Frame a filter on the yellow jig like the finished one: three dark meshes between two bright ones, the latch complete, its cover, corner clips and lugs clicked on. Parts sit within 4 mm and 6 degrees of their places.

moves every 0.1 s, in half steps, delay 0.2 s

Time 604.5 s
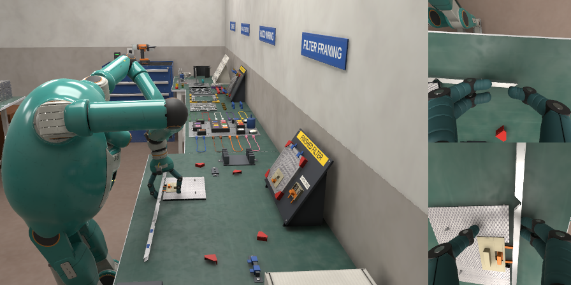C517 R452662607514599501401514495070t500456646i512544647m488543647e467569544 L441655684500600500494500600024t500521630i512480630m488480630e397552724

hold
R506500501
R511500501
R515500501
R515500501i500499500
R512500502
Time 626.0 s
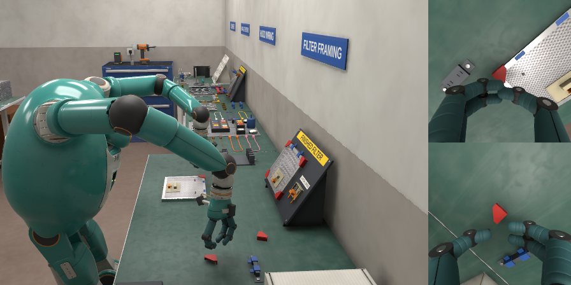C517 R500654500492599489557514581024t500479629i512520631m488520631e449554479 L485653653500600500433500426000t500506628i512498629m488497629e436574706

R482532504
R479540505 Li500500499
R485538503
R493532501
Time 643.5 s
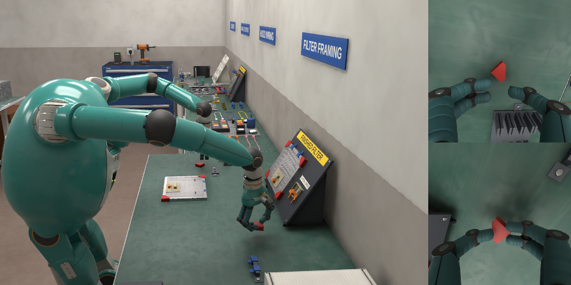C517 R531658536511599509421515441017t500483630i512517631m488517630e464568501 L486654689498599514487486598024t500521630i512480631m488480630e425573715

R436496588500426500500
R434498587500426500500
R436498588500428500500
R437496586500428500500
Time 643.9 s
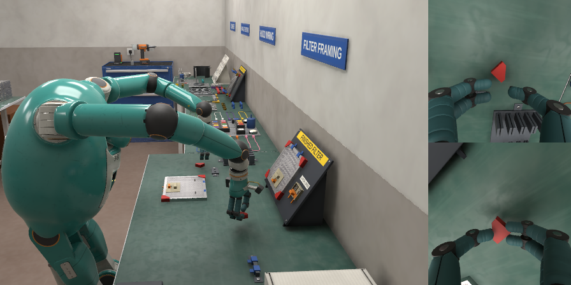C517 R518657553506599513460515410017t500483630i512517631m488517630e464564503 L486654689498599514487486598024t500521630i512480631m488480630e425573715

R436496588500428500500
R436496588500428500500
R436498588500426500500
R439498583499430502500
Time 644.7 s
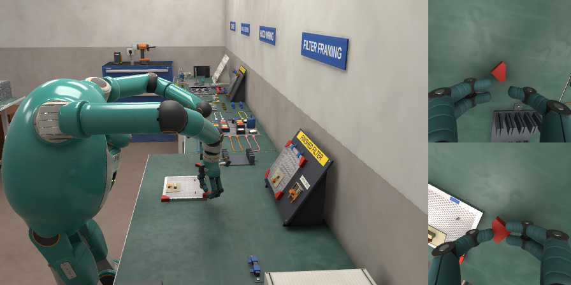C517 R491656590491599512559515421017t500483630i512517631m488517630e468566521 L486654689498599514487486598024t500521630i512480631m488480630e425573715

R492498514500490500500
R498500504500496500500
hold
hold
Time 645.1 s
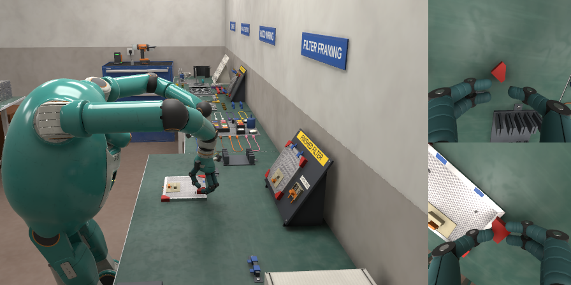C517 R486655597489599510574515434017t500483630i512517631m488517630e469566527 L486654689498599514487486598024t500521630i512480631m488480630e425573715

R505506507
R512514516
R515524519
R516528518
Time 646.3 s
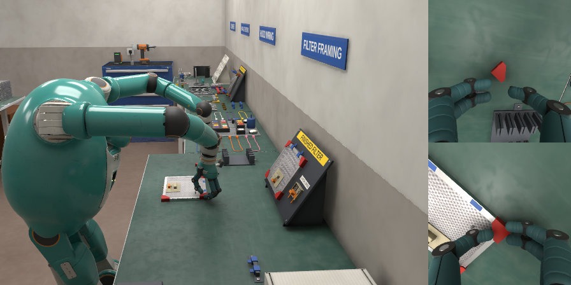C517 R488663602489599510574515434017t500483630i512517631m488517630e469573534 L486654689498599514487486598024t500521630i512480631m488480630e425573715

hold
Rt500502498i500498499m500498499
Rt500499500i500499500m500499500
Rt500498500i500502500m500502500
Rt500497500i500503500m500503500
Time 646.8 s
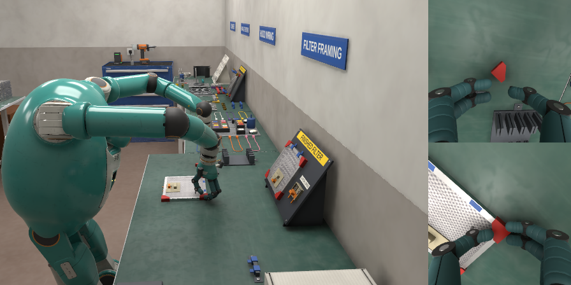C517 R488664602489599510574515434017t500483630i512517630m488517630e469573534 L486654689498599514487486598024t500521630i512480631m488480630e425573715

Rt500497500
hold
hold
hold
R500498500
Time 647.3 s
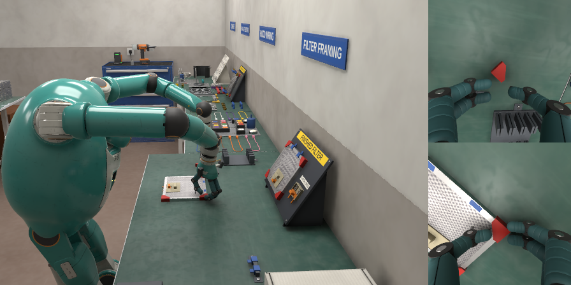C517 R488664602489599510574515434024t500479630i512520631m488520630e469573534 L486654689498599514487486598024t500521630i512480631m488480630e425573715

R500494500
R500488500
R500488500
R499492502497500496500t500507500i500495500m500495500
R499496502491500491500
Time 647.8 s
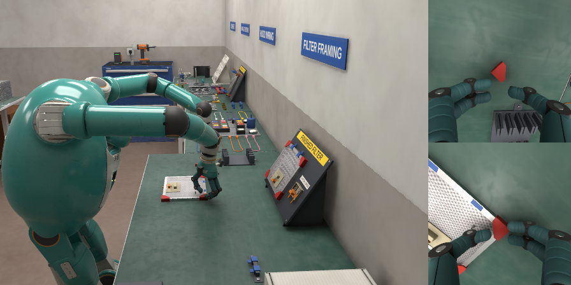C517 R488662602489599510574515434024t500479630i512520631m488520630e469573533 L486654689498599514487486598024t500521630i512480631m488480630e425573715

R496498503487500486500i500495500
R496502503485500485500t500503500i500495500m500495500
R499506502490500490500t500502500i500495500m500495500
R500510500496500495500t500502500i500495500m500495500
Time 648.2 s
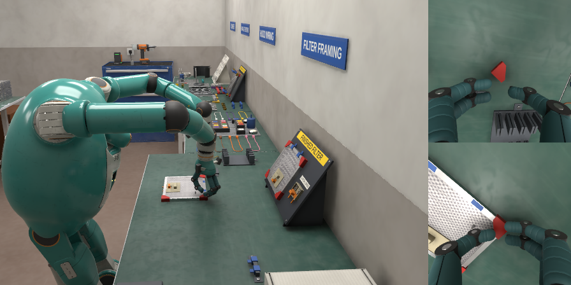C517 R488662602498600502575503433012t500486630i512514631m488515630e468568538 L486654689498599514487486598024t500521630i512480631m488480630e425573715

R500516500t500503500i500495500m500495500
R500522500t500504500i500495500m500495500
R500526500t500504500i500495500m500495500
R498534499i500495500
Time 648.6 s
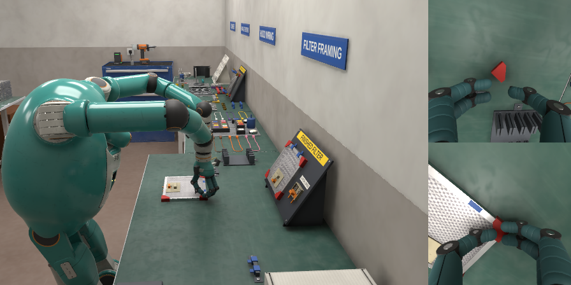C517 R488664602500600500575500433003t500488629i512509630m488509630e468569540 L486654689498599514487486598024t500521630i512480631m488480630e425573715

R496536498t500503501m500496501
hold
R496526500t500502502
R496512500
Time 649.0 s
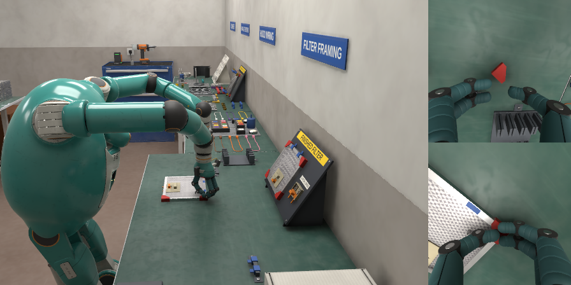C517 R489664602501600501574500433000t500492627i512505629m488505628e468570540 L486654689498599514487486598024t500521630i512480631m488480630e425573715

R494490499t500502502
R491464495t500498502i500501502m500502502
R493446492t500501499i500499499m500499499
R491452491t500504497i500496498m500496498
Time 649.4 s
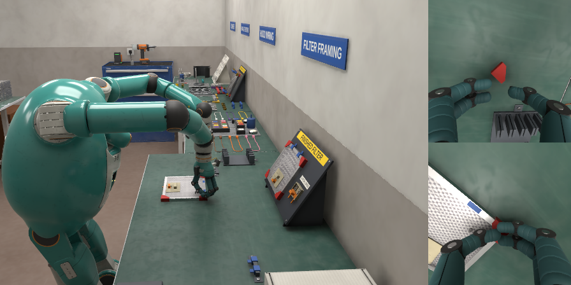C517 R488663602500600500575500433000t500493629i512504630m488504630e468570539 L486655689498599514487486598024t500521630i512480631m488480630e425574715

R491474491t500506496i500495497m500495497
Rt500505497
R500498500m500497499
Rt500504498m500497499
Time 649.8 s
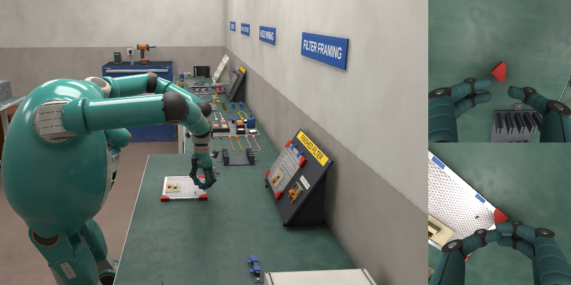C517 R486654600500600500575500433000t500495628i512503629m488503629e468563536 L486654689498599514487486598024t500521630i512480631m488480630e425573715

Rt500502499i500498499m500498499
Rt500499501i500500501m500500501 L496508500
L487518502
L480530503
Rt500501500 L480536503
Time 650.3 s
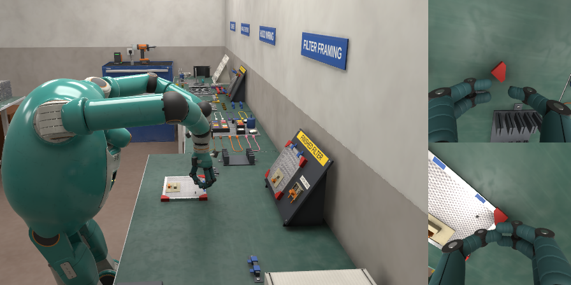C517 R486654600500600500575500433000t500494628i512503629m488503629e468562536 L486654689498599514487486598024t500521630i512480631m488480630e425573715

L485536503
L493530501
L497522501
hold
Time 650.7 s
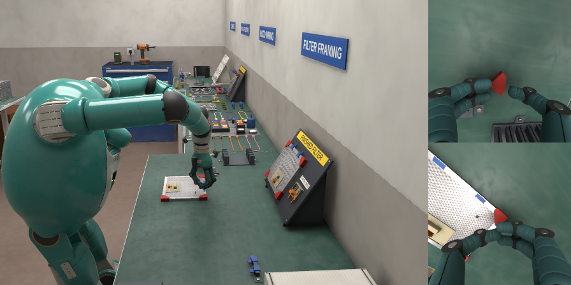C517 R486654600500600500575500433000t500494629i512503630m488503630e468563536 L483661690498599514487486598024t500521630i512480631m488480630e423576716

hold
hold
Lt500493499i500506499m500505500
hold
Lt500494500m500505500
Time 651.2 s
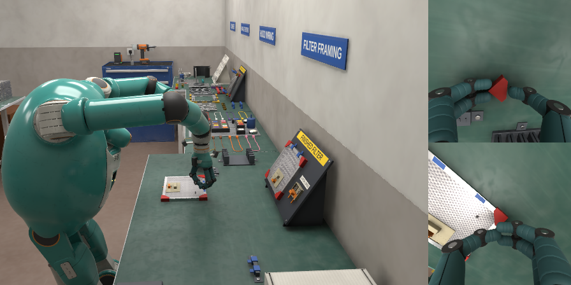C517 R486654600500600500575500433000t500494629i512503630m488503630e468563536 L482664690498599514487486598024t500521630i512480631m488480630e423577716

Lt500501500i500501500m500501500
Lt500498498i500502498m500502498
Lt500496497i500504498m500504498
Lt500494496i500505497m500505497
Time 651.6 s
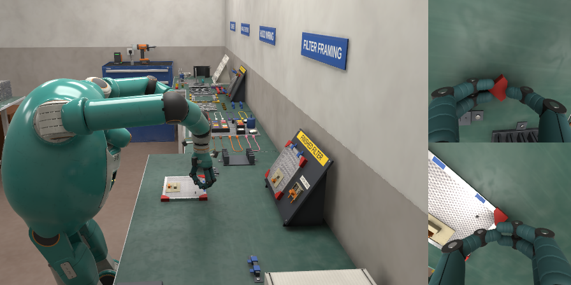C517 R486654600500600500575500433000t500494629i512503630m488503630e468563536 L482664690498599514487486598017t500518630i512484631m488482631e423577716

Li500505498
Lm500506498
Lt500494497
hold
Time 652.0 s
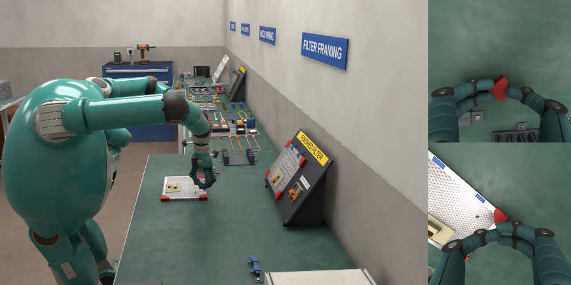C517 R486654600500600500575500433000t500494629i512503630m488503630e468563536 L482664690498599514487486598017t500518629i512484631m488482631e423577716

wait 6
R505500487500508500500e499490493 L500486500
R512500470500520500500t500496500i500504500m500504500 L499472497499502502500
R520498451500532500500t500490500i500511500m500511500 L496464491500508500500
R524500435500542500500t500487501i500514500m500515500 L487468482500516500500
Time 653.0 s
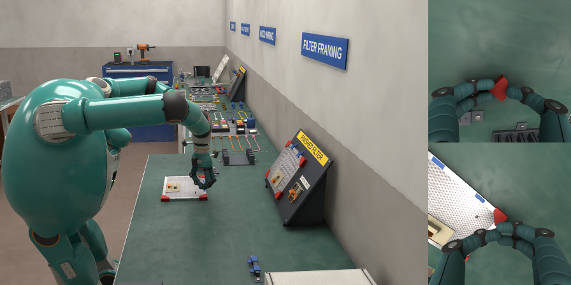C517 R487655599500600500573500432000t500494629i512503630m488503630e468562535 L482663690498599514487486598017t500518629i512484631m488483631e423577716

R532500417500556500500t500490500i500512500 L481478476500536500500
R538500405500566500500 L475490470499556502500
R540498397500570500500t500498500 L468496462499572502500
R540498397500568500500 L462498452498578499500
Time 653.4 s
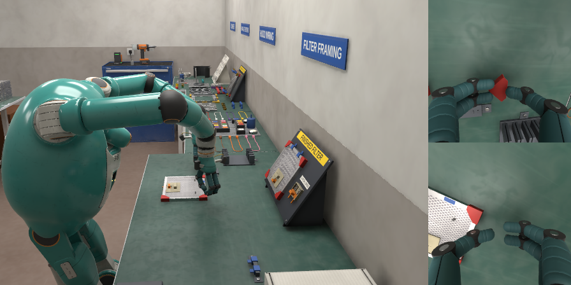C517 R492654586500600500548500412016t500482630i512515630m488516630e468560525 L480656687500599514501486599017t500518629i512484631m488483631e421573718

R540498397500568500500e484488437 L459498450498580499500e487488507
R541500395500570500500e483490443 L459498450499582502500e490488506
R542498398500570500500e482494445 L461498451499582502500e491492504
R540498397500570500500e482498449 L461498451497580501500e491494504
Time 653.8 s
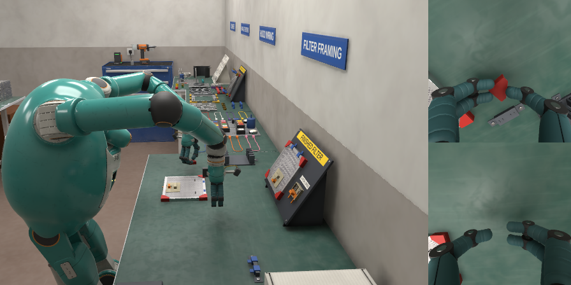C517 R501654563500600500498500400021t500480630i512518630m488519631e465558509 L472656677508599511554486583017t500518629i512484631m488483631e418571719

R539500396500570500500e482502454 L459498450498580499500e494494503
R539498396500570500500e484504459 L460498448498582499500
R540498397500568500500e485506465 L461498451497582501500
R540498397500570500500e488510471 L461498451497582501500
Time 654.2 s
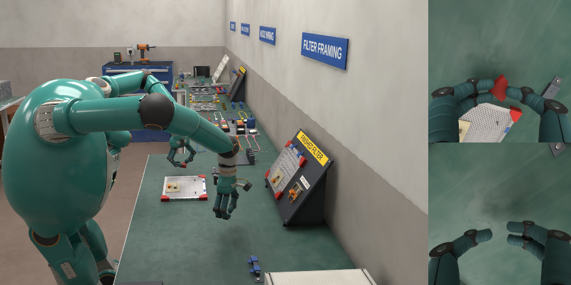C517 R509654541500600500448500415021t500480630i512519630m488519631e461557498 L464655666513599505592486537017t500518629i512484631m488483631e416570720

R540500397500570500500e490514476 L461498451500582500500
R538498400500566500500e493516483 L462496452500578500500
R534500412500560500500e497518489 L466498459497570501500
R528500427500550500500e498516495 L473498465497558501500
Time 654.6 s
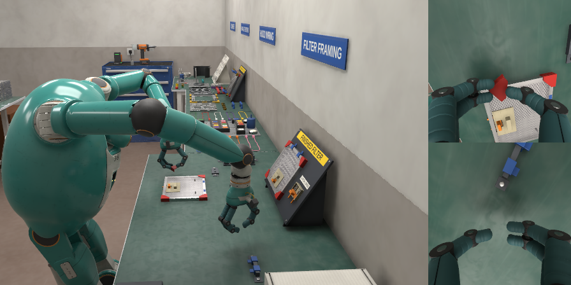C517 R518653519500600500412500452021t500480630i512519630m488519631e458559491 L455655655513599497596486477017t500518629i512484631m488483631e417569720

R521498448500536500500 L481498476500540500500
R513500464500524500500 L486500483500526500500
R507500483498512499500
R503500495 L498500499500504500500
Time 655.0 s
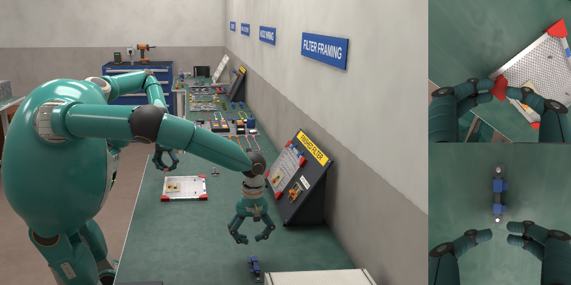C517 R524653502500600500401500489021t500480630i512519630m488519631e458563490 L449654648510599491578486439017t500518629i512484631m488483631e419570719

hold
hold
L501508507500498500500
L500516516500496500500
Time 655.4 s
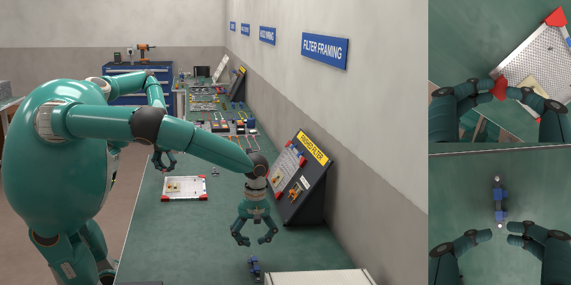C517 R525653500500600500400500494021t500480630i512519630m488519631e458563490 L448654647510599491574486434017t500518629i512484631m488483631e420570718

L500524521500496500500
L501528519
L501526510500498500500
L501520503
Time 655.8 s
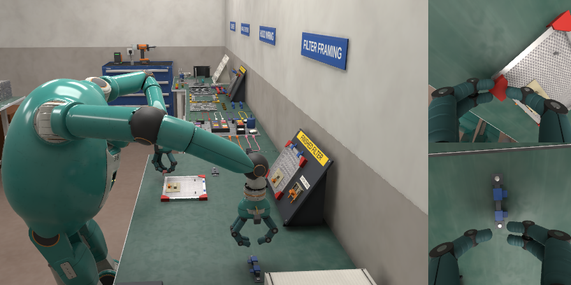C517 R525653500500600499400500494021t500480630i512519630m488519631e458563490 L448657650510599491575486436017t500518629i512484631m488483631e418571719

L504514497
L507506492
L506504494
L501506498
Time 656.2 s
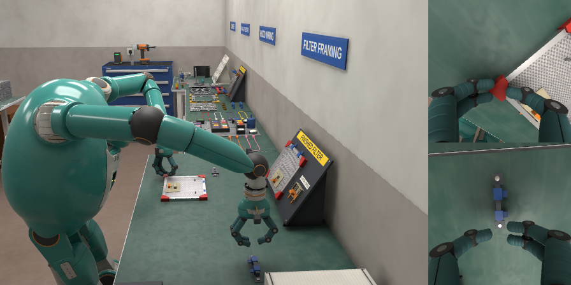C517 R525653500500600500400500494021t500480630i512519630m488519631e458563490 L449662651510599491576486436017t500518629i512484631m488483631e418574719

hold
hold
hold
Lt500497498i500502499m500503498
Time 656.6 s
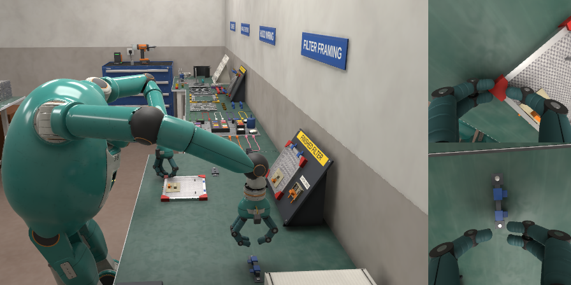C517 R525653500500600500400500494021t500480630i512519630m488519631e458563490 L449663650510599491576486436017t500518629i512484631m488483631e419575719

Lt500501500i500501500m500501500
Lt500502500i500498500m500498500
Lt500503500i500497500m500497500
Li500496500
Li500497500
hold
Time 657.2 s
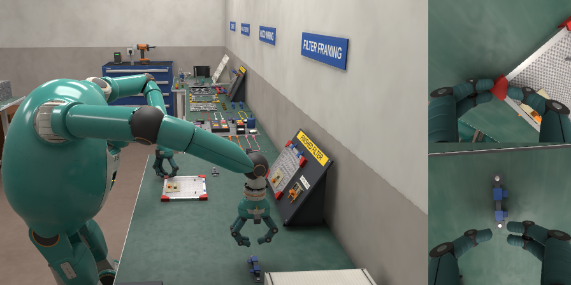C517 R525653500500600500400500494021t500480630i512519630m488519631e458563490 L449663650510599491576486436023t500521629i512481631m488480631e419575719

hold
L500498500
L502494501
L502490501
L500488500
L501490498503502504500t500494500i500505500m500506500
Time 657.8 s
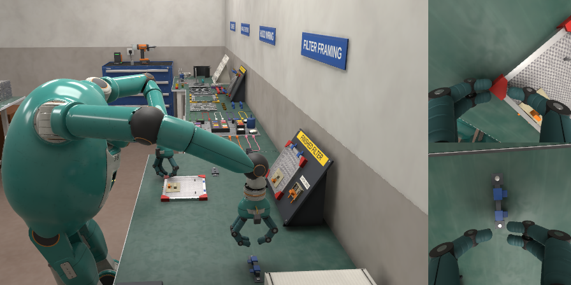C517 R525653500500600500400500494021t500480630i512519630m488519631e458563490 L449662650510599491576486436024t500521629i512480631m488480631e419574719

L502494496509502509500
L502500496511502513500i500505500
L502504496511502513500t500497500i500505500m500506500
L501506498509502509500t500498500i500505500m500506500
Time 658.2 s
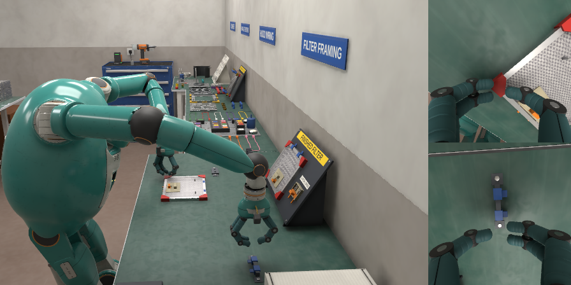C517 R525653500500600499400500494021t500480630i512519630m488519631e458563490 L449661650506600495576492435015t500516629i512484631m488484631e421573718

L500510500504502505500t500498500i500505500m500506500
L499516502t500497500i500505500m500506500
L500522500t500496500i500505500m500506500e507508495
L500526500t500496500i500505500m500505500
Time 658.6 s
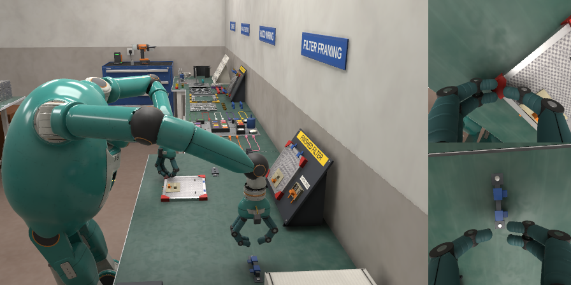C517 R525653500500600499400500494021t500480630i512519630m488519631e458563490 L449662650500600500575500434006t500514630i512489631m488491631e426575715

L500534500
L500536500t500497501
L500536500
L499526502t500499503
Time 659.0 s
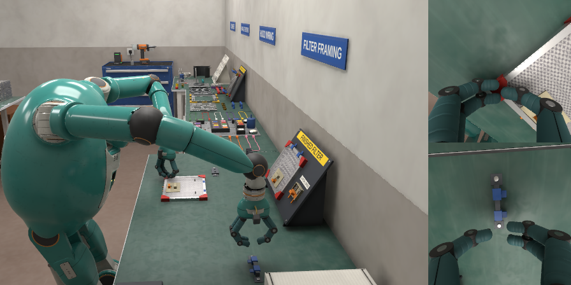C517 R525653500500600500400500494021t500480630i512519630m488519631e458564490 L449663650501600500575500434000t500510627i512492628m488496628e426575714

R504502502 L504502502500500500500t500499503
Li500496503
Lt500497502
R501494498 L502506501t500501500i500500501
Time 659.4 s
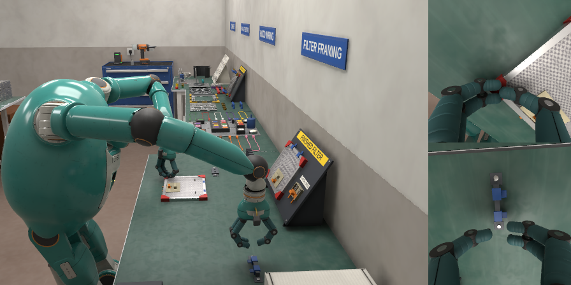C517 R525655500499600500400499494021t500480630i512519630m488519631e459564490 L450663650500600500575500434000t500508628i512494629m488496629e426576714

Lt500501500m500501500
L499504502t500501500
Li500502500
L500500500t500499500
L500494500t500497498i500503499m500502499
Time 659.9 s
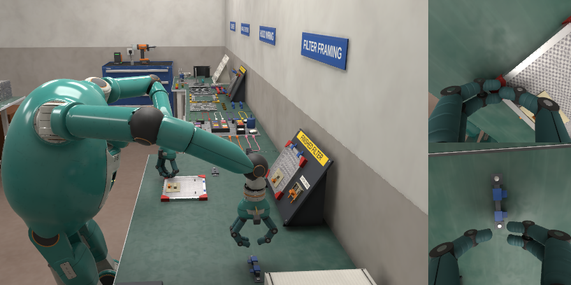C517 R525654500500600500400500494021t500480630i512519630m488519631e458564490 L450663650501600500575500434000t500508628i512494630m488497629e426576714

L499486502t500495497i500504498m500504498
L495472497499500502500
L490460493t500496498i500503499
L491464491
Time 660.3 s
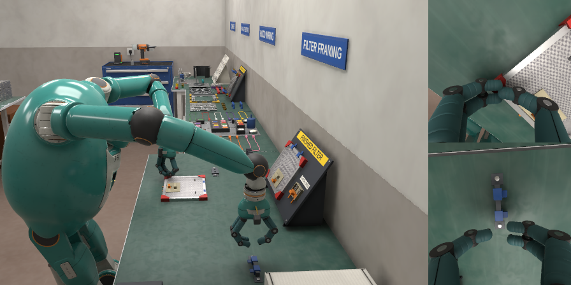C517 R525653500500600500400500494021t500480630i512519630m488519631e458564490 L449661650501600500575500434000t500506627i512496629m488498629e426575715

L493476492
L496488495i500503499
Lt500497499i500502499m500503499
L500500500t500501501i500499501m500500501
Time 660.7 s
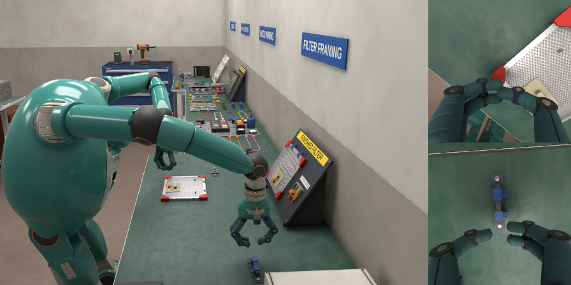C517 R525654500500600500400500494021t500480630i512519630m488519631e458564490 L448654648500600500575500434000t500505627i512497629m488498629e425571715

hold
R500502500
R500512496 Lt500499500
R501524489 Lt500499500
R501534485
R500538487502502501500
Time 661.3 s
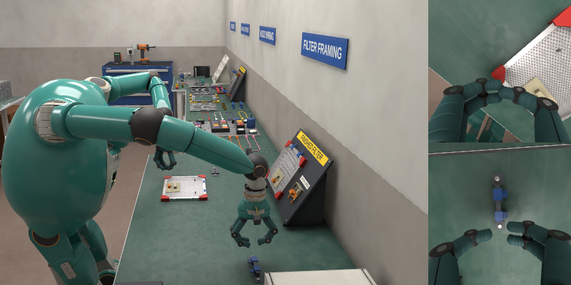C517 R525654500500600499400500494021t500480630i512519630m488519631e458564490 L448654648500600500575500434000t500507629i512496630m488497630e425571715

R499536490
R500530496
R500518500
hold
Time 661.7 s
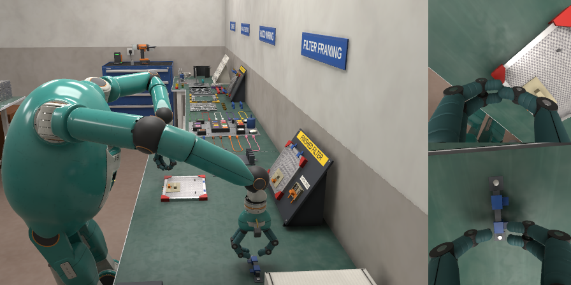C517 R525662497499600500400499495021t500480630i512519630m488519631e459570491 L448654648500600500575500434000t500506629i512496630m488497630e425571715

hold
Rt500504500i500498500m500498500
Rt500507500i500495500m500495500
Rt500506500
